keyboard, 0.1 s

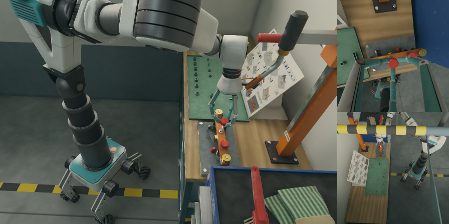R 230 640 564, 7 99 -14, -67 -5 -74, 25, tips 0 -17 198, 16 10 199, -17 10 199. Base. Camera 1583, 1 72 69, 100 -2 0

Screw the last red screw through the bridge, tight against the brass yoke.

> f2 x1
